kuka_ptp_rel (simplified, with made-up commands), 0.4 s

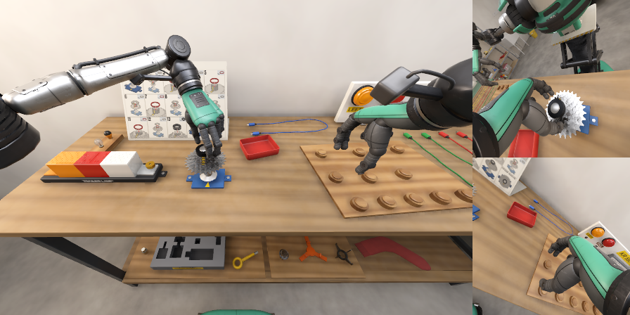R joints 116 84 -82 138 -101 84 -125, 411 -245 1053, 0 -1 -100, 100 0 0, 60, tips 15 9 124, 24 84 125, 6 85 125, -10 40 66, -22 39 59. L joints 108 28 -92 70 134 -101 -95, 493 86 1013, -2 0 -100, 78 62 -1, 61, tips 15 -9 124, 23 -85 125, 6 -85 126, -10 -40 66, -22 -39 59. Torso joints 218. Base. Head 0 33. Camera 157 -1 1274, 74 0 -67, 0 -100 0

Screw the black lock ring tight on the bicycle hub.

R: PTP_REL {A1 -0.25, A2 0.17, A3 -0.22, A4 -0.03, A5 -0.23, A6 -0.31, A7 -0.13}
R: GRIP(60.5)
L: PTP_REL {A1 2.71, A2 13.97, A3 -2.44, A4 18.77, A5 -4.07, A6 25.04, A7 32.99}
L: GRIP(60.9)
SET_torso({t1 1.2})
